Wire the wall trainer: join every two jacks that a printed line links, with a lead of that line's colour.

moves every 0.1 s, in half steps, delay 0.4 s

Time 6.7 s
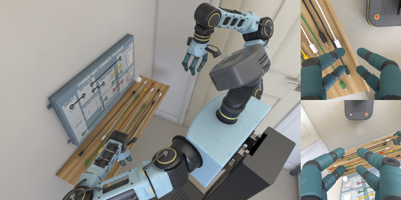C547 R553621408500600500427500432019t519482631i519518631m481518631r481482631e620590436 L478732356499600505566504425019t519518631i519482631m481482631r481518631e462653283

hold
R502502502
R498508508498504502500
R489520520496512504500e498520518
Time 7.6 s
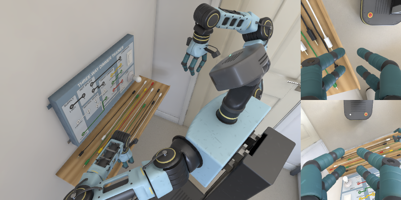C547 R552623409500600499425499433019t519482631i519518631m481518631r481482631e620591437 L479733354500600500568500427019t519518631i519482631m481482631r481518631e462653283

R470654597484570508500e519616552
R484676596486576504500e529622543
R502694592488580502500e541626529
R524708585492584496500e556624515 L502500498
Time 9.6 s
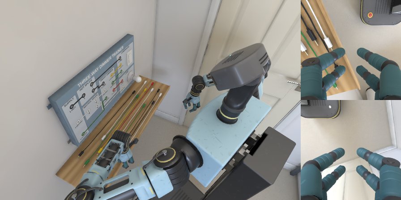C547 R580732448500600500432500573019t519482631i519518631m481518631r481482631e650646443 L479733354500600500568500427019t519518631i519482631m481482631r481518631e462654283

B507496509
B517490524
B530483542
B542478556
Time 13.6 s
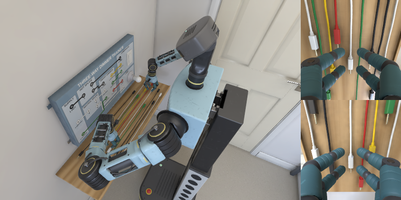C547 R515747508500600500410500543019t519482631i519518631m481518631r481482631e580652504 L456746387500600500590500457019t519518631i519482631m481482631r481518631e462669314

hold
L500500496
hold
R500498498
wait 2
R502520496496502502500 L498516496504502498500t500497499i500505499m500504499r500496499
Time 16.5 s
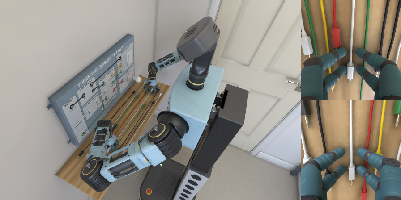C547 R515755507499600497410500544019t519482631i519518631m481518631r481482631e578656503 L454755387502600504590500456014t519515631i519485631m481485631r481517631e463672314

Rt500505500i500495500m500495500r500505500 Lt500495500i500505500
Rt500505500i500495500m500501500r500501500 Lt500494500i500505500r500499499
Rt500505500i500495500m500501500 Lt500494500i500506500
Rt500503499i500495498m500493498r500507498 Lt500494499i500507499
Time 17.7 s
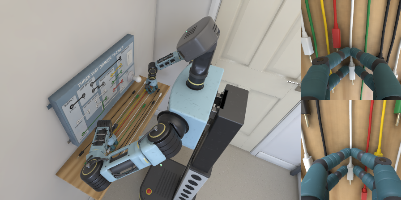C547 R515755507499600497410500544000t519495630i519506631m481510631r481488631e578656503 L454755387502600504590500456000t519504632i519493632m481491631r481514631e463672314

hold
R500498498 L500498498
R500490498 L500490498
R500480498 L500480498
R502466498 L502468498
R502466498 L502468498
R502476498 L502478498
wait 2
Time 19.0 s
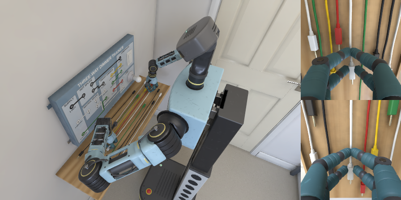C547 R515750507499600497410500544000t519495630i519506631m481510631r481488631e580653503 L454750387502600505590500456000t519504632i519494632m481491631r481513631e463670312

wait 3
R502494492500496500500 L500490498502506500500
R502490486500488500500 L498480498502512500500
R505480472500476500500 L494460502502524500500
R505474460502466500500 L492446504502534502500
R505468450502458500500 L490434508504542502500
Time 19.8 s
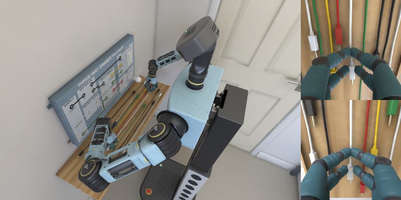C547 R515750507499600497410500544000t519495630i519506631m481510631r481488631e580653503 L454750387502600504590500456000t519504632i519494632m481491631r481513631e463670312

R503466446502454498500 L492430510504546502500
R497466442500452498500 L494430514504546502500
R493466442500452498500 L496434518504548502500
R488468440500452498500e484496504 L495438522504548504500e486470514
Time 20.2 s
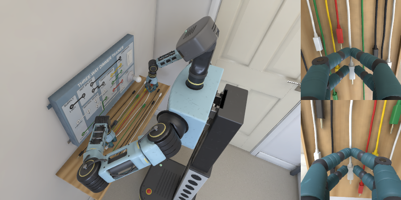C547 R515747503499600497405500531000t519495630i519506631m481510631r481488631e582652503 L453743388502600505583501444000t519504632i519494632m481491631r481513631e461666311

R482468440502452500500 L497440524504548504500
R474470439502452500500 L499444526504546504500
R470470439502452500500 L501448528504546502500
R461470441500452498500 L503450530504548502500
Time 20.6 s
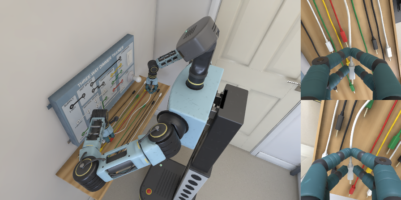C547 R515742495500600498400500507000t519495630i519506631m481510631r481488631e582651504 L452733390502600507567504426000t519504632i519494632m481491631r481513631e460663311

R457468443500452498500 L505452532504548502500
R453468447500452498500 L507454534504548502500
R449468451502452500500 L505456534504548504500
R447468457502452500500 L507458534504548504500
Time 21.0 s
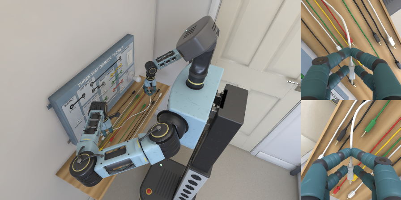C547 R510736484501600500403501476000t519495630i519506631m481510631r481488631e577652504 L451722395502600509541507409000t519504632i519494632m481491631r481513631e457658315

R445468461502452500500 L507460534504548504500
R445468469500454500500 L507460534504546502500
R445468475500452500500e438498490 L507460534504546502500
R446468483500452500500e442492491 L507460534506546502500t500489494i500518490m500517492r500483493
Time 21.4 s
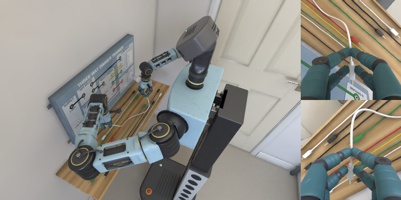C547 R502731475502600500413502450000t519495630i519506631m481510631r481488631e567654503 L452715401503599510514509401000t519504631i519494632m481491631r481513631e455655319

R448468489502452500500 L507462534506548504500t500496498i500508496m500507498r500493498
R452468497502456500500 L505464532504544504500t500497498i500506497m500506498r500494498
R460472503502462500500 L505468528504538502500e495482530
R470478505502472500500 L503476520502528502500
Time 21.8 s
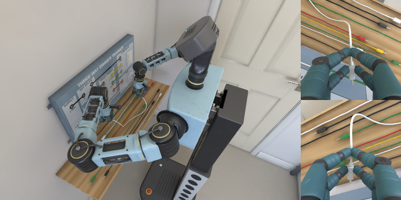C547 R493726470502600501430502428000t519495630i519506631m481510631r481488631e558654502 L453708407505599511487511402000t519504631i519494632m481491631r481513631e454653325

R480486505502480502500 L504484514502520500500
R490490504 Lt500497498i500506497
L502494502
R500498498500498500500
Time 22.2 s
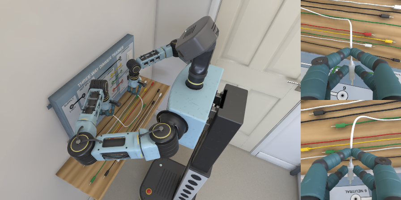C547 R485721470502600503450503413000t519495630i519506631m481510631r481488631e551652501 L454703412506599512463513408000t519505631i519493632m481490632r481514632e453650330

Li500505497
R502500498
hold
Lt500497499
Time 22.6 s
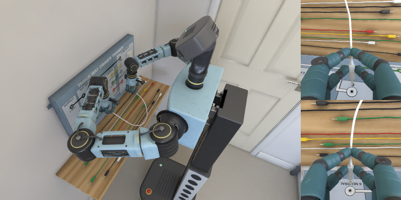C547 R483720471501600503456504410000t519495630i519506631m481510631r481488631e551652501 L454701414507599512457514411000t519506631i519493632m481490632r481514632e453650331

Li500505498
hold
hold
Lt500498499
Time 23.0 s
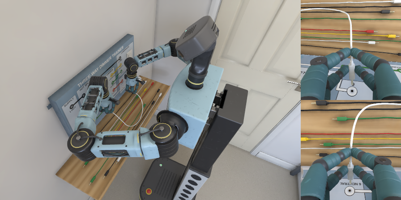C547 R482720471501600503456504410000t519495630i519506631m481510631r481488631e551652501 L454701414507599512457514411000t519506631i519493631m481490632r481514632e453650331

Li500504498
hold
R498496502 L496500500500502500500
R490494506500498500500 L486498502500506500500
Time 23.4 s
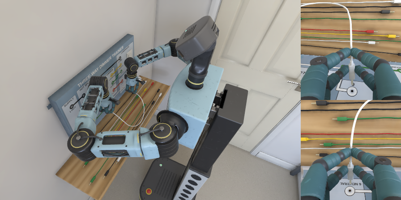C547 R483720471501600503456504410000t519495630i519506631m481510631r481488631e551652501 L454701414507599512457514411000t519506631i519493631m481490632r481514632e453650331

R486494510 L480498503
R484494510 L480498505500506500500
R488496508500498500500 L484498504500504500500
R490498506 L488500504
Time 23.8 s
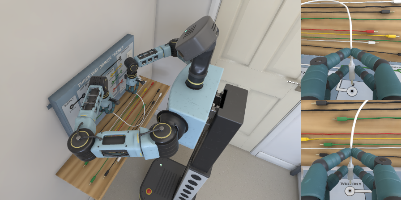C547 R482720471501600503456504410000t519495630i519506631m481510631r481488631e551652501 L454701414507599512457514411000t519506631i519493631m481490632r481514632e453650331

R490500506 L490502504
R490504506 L490504504
R490504506 L490504504502500502500
R492502502502500504500 L492500504504500506500
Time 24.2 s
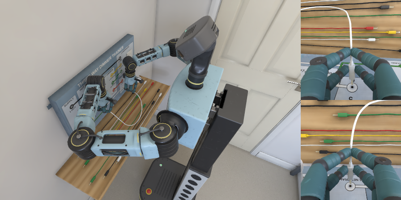C547 R480719473502600503457503410000t519495630i519506631m481510631r481488631e549652500 L450701415508599512454514412000t519506631i519493631m481490632r481514632e453650332

R494500502504500506500 L494496502506500510500
R496500500506500512500 L498494500506498514500
R498500500506498510500 L498494498506498512500
R500498498504498508500
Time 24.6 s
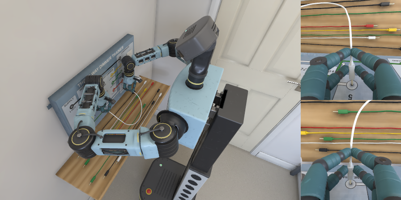C547 R478719474502600503458503409000t519495630i519506631m481510631r481488631e548652500 L448702416507599512454514413000t519506631i519493631m481490632r481514632e453650333

Lt500496498i500508497m500510496r500490497
Lt500490495i500515492m500517492r500483493
Lt500487493i500520489m500521489r500479490
Lt500487494i500520489r500479490
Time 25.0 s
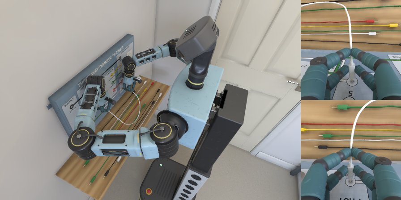C547 R477720475496600506458504409000t519495630i519506631m481510631r481488631e549652500 L447701416500599515453513413000t519506631i519493631m481490632r481514632e453650332

Lt500487494
Li500521489
Lt500486494
hold
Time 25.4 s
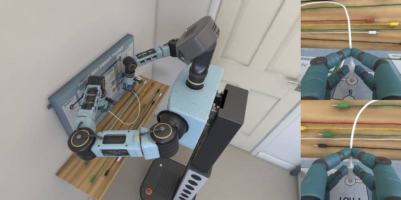C547 R477720475495600506458504409000t519495630i519506631m481510631r481488631e549652500 L447701416500599515453514413000t519505630i519494631m481490631r481513631e453650331

hold
Li500522489
Lt500486493
hold
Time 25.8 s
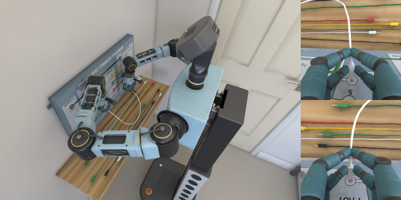C547 R477720475495600506458504409000t519495630i519506631m481510631r481488631e549652500 L447701416500599515453514413000t519504630i519494631m481490631r481513631e453650331

hold
R492500502 L494500502
R486500506t500518490i500472482m500469482r500531482 L488500506t500479488i500532479m500530481r500470482
R482500508t500525483i500463471m500460470r500540471 L484500508t500472481i500540467m500539470r500460471
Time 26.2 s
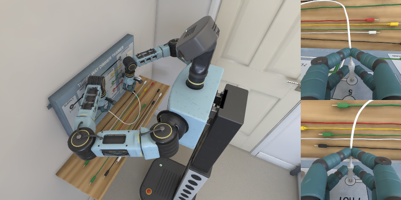C547 R477720475495600506458504409000t519495630i519506631m481510631r481488631e549652500 L447701416500599515453514413000t519504631i519494632m481490631r481513631e453650331

R482500510i500463470r500541470 L482500508i500541466m500540469
R482500508t500525483 L482500508r500460471
R484500508 L480498507
R482500508 L476500511
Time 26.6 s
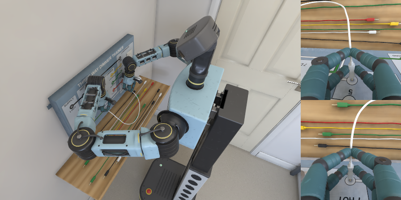C547 R476720475495600506458504409000t519495630i519505631m481510631r481488631e548652500 L446701417500599515453514413000t519504631i519494632m481491631r481513631e453650332

R482502510 L472502511
R480502509 L474502511
hold
R476502511 L482502508
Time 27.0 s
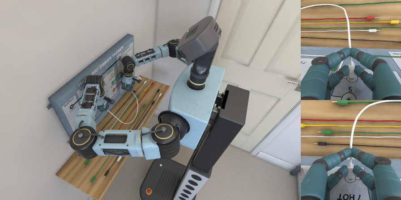C547 R475720476496600506458504409000t519496630i519505630m481510631r481489631e547653499 L445701417500599515453514413000t519503631i519494632m481491631r481512631e453650334

R470502513 L486502506
hold
L486502506
R488500506 L492502504
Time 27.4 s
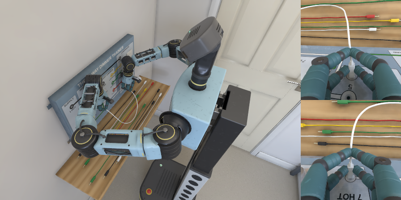C547 R475719476496600506458504409000t519496630i519505630m481510631r481489631e546653499 L444701418500599515453513413000t519503631i519494632m481491631r481512631e453650335

R498500500 L496502500
R504500498 L502502498
R508500496 L506502496
R508500494 L508500494
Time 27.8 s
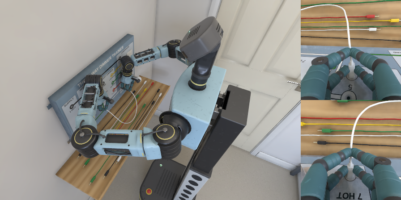C547 R473720476496600506458504409000t519496630i519505630m481510631r481489631e545653498 L444701418500599515453513413000t519503631i519494632m481491631r481512631e453650335

hold
hold
L506500496
hold
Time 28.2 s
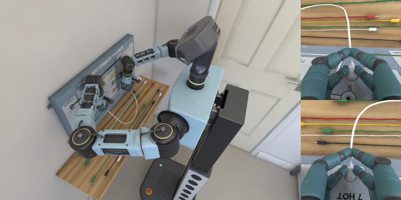C547 R474720476495600506458504409000t519496630i519505630m481510631r481489631e547653499 L444701418500599515453514413000t519503631i519494632m481491631r481512631e453650333

hold
hold
R506496496
R504498496 L504498496
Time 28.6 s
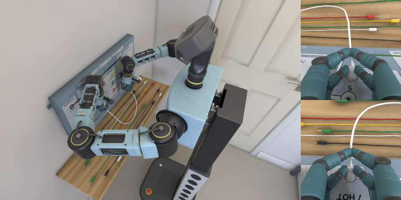C547 R474720476495600506458504409000t519496629i519505630m481510631r481489631e548653500 L445701418500599516453514413000t519503631i519494632m481491631r481512631e453650333

hold
R504498496
hold
Rt500523485i500465472m500462472r500539472 Lt500474483i500539469m500537472r500462473
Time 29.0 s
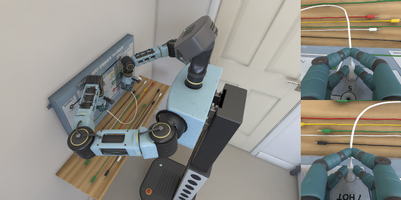C547 R474720476495600506458504409000t519496629i519505630m481510631r481489631e548653500 L445701418500599516453514413000t519503631i519494632m481491631r481512631e453650332

Rt500511492i500478485m500475484r500526484 Lt500486491i500525483m500525484r500474485
Rt500495499i500500497m500496496r500505496 Lt500505498i500501496m500503496r500494496
Rt500487502i500512501m500508500r500494500 Lt500514501i500488500m500491500r500505500
Rt500488502i500513501m500509500r500493500 Lt500515501i500488500m500491500r500506500
Ri500511502m500508501r500494501 Lt500510501m500491500r500506500
Rm500504501 Lm500496500r500503500
Rm500501500r500499500 Lm500499500
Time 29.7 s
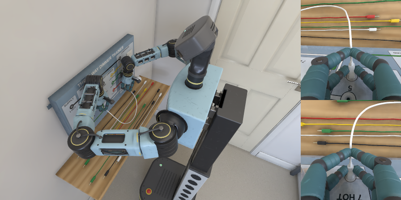C547 R474720476495600506458504409000t519492629i519506629m481511631r481487631e548653499 L445701418500599515453514413000t519507630i519494630m481489631r481513631e453650332

Rm500499500 Lt500499500r500499500
Rr500501500
hold
R504496498 L504496496
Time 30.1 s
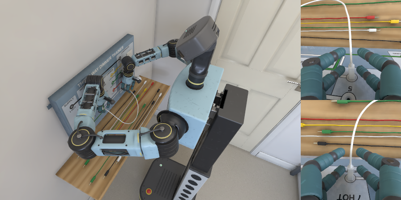C547 R474720476495600506458504409019t519482631i519517631m481519631r481481631e548653499 L445701417500599516453514413020t519519631i519483631m481481631r481519631e453650333

R506488496 L506490494
R510470494 L508472492
R518458490500504500500 L512460484500496500500
R530458489500512500500 L523460475498488500500
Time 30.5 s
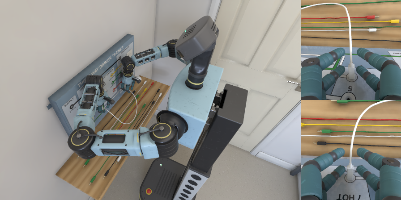C547 R474720476495600506458504409019t519482631i519518631m481518631r481482631e548653499 L445701417500599515453514413019t519518631i519482631m481481631r481518631e453650333

R546468491498522500500 L535470463498478500500
R562478494498530500500 L551484453498468498500
R574486496498538500500 L559496445496460496500
R582496500498542500500 L566508442496456496500
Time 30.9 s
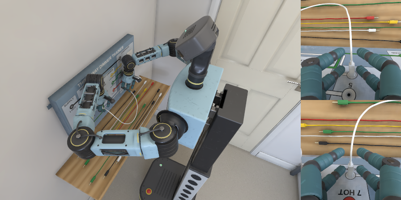C547 R475716475495600506458504409020t519482631i519518631m481518631r481482631e549652500 L446698417500599516454514412019t519518631i519482631m481481631r481518631e453649332

R584506504498544498500 L562520440496454496500
R584516512498544498500 L558534437496454496500
R582524516496544498500 L550544435496452494500
R577532522496542500500 L544554433496452494500
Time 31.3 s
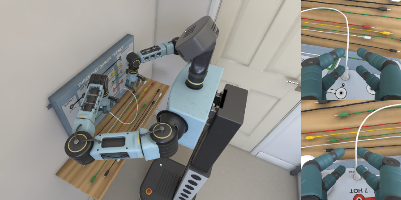C547 R484712474495600506445503417020t519482631i519518631m481518631r481482631e556650503 L453694410498599515468513406019t519518631i519482631m481481631r481518631e453648326

R575538526496544500500 L538560433496454494500e517518448
R569542532498544500500 L534566435496454496500
R563544538498544500500 L530570439496454496500
R557546545498542500500 L525572445496454496500
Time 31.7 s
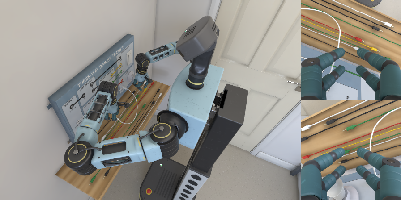C547 R498714476497600506426502433020t519482631i519518631m481518631r481482631e568649505 L462699400496599512494512401019t519518631i519482631m481481631r481518631e454651317

R549546549498542500500 L525574453496454496500
R543546555498544500500 L525576463496454496500
R534546561498544500500 L525576475496454496500
R526546567498544500500 L524578489496454496500
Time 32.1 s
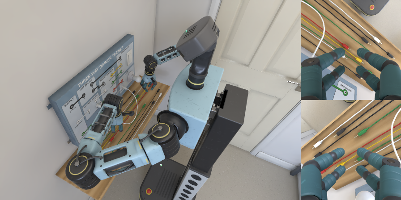C547 R510721481498600504411500454020t519482631i519518631m481518631r481482631e580647504 L468710389496600509522510403019t519518631i519482631m481481631r481518631e458654309

R516546572498544500500 L524576503496454496500
R508546578498544500500 L520574519496454496500
R502544584498546500500 L511570534496454496500
R496542588500546500500 L495566550498456498500e500540562
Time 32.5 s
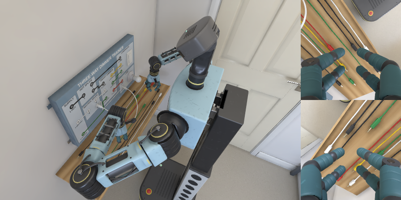C547 R518730491499600503402500481020t519482631i519518631m481518631r481482631e588646503 L472724382497600506550506414019t519518631i519482631m481481631r481518631e462661304

R492540590500546500500 L476560563498458498500
R486536588500546502500 L452550575498460498500
R484532582500542502500e460518503 L434540578498464498500
R486526570500536502500 L422526572500470498500
